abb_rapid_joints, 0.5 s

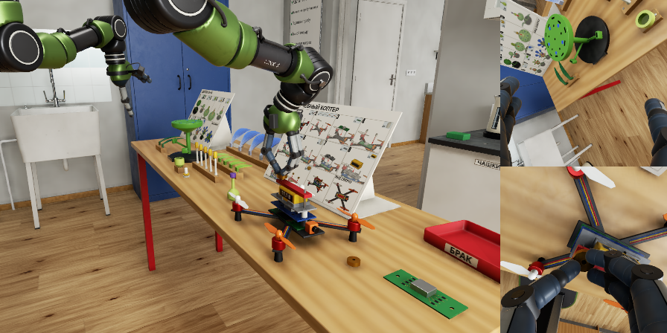R joints -4 26 52 37 -89 72, 588 -123 921, 1 -3 -100, 31 -95 3, 5, tips 0 -12 146, 12 11 146, -12 10 146. L joints 34 0 109 0 -103 0, 481 494 1065, 59 41 -70, -58 -39 -72, 126, tips 0 75 145, 12 -74 147, -12 -74 147. Torso joints 830. Base. Camera 47 -690 1148, 59 76 -27, 79 -62 -1
T_ROB_R: MoveAbsJ [-4.1,26.3,52.2,36.8,-89.3,72.2], vmax, fine, tool0;
T_ROB_R: g_MoveTo 5.3;
T_ROB_R: Set_thumb [0.0,-11.9,145.5];
T_ROB_R: Set_index [11.5,10.7,146.4];
T_ROB_R: Set_middle [-11.5,10.3,146.5];
T_ROB_L: MoveAbsJ [34.2,-0.2,109.1,-0.2,-103.0,0.2], vmax, fine, tool0;
T_ROB_L: g_MoveTo 126.1;
T_ROB_L: Set_thumb [0.0,75.2,145.4];
T_ROB_L: Set_index [11.5,-74.1,146.5];
T_ROB_L: Set_middle [-11.5,-74.1,146.5];
Set_torso [830.0];
Set_base [0.0,0.0,0.0];

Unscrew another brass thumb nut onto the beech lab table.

T_ROB_R: MoveAbsJ [-9.4,32.9,41.2,8.9,-105.7,15.3], vmax, fine, tool0;
T_ROB_R: Set_thumb [0.0,-12.0,146.2];
T_ROB_R: Set_index [11.5,11.1,147.3];
T_ROB_R: Set_middle [-11.5,11.0,147.3];
T_ROB_L: MoveAbsJ [34.0,0.0,109.0,-0.3,-103.1,0.4], vmax, fine, tool0;
Set_base [0.1,0.0,0.0];
